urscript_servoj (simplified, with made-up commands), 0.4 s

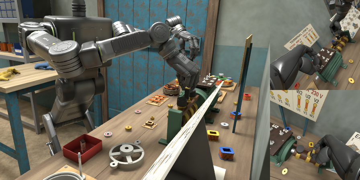R joints 83 0 -69 71 -125 72 -125, 561 152 181, -11 24 -96, 95 30 -3, 4, tips 15 32 124, 16 58 125, 6 45 63, -10 43 56, -22 42 51. L joints 141 105 -119 133 76 -57 25, 398 363 250, 32 -12 -94, -93 15 -33, 25, tips 15 -27 124, 24 -66 125, 7 -66 125, -10 -43 56, -22 -42 51. Torso joints 269. Camera 1002 -451 414, -74 60 -32, 63 78 1
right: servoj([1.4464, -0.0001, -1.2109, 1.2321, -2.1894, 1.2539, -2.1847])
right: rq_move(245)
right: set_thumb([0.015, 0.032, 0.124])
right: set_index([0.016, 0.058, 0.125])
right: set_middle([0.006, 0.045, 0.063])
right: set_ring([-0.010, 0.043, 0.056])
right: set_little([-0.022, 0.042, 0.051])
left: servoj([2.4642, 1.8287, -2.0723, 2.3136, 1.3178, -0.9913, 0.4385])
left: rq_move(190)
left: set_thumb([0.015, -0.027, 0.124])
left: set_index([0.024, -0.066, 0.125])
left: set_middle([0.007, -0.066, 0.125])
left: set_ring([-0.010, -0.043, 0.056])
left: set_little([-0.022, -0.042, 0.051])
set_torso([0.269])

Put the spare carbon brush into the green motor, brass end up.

right: servoj([1.4247, 0.0030, -1.2225, 1.2304, -2.1978, 1.2337, -2.1837])
right: rq_move(255)
right: set_thumb([0.017, 0.048, 0.118])
right: set_index([0.019, 0.043, 0.119])
right: set_little([-0.021, 0.041, 0.051])
left: rq_move(230)
left: set_thumb([0.017, -0.046, 0.118])
left: set_index([0.022, -0.057, 0.122])
left: set_middle([0.007, -0.058, 0.121])
left: set_ring([-0.010, -0.043, 0.055])
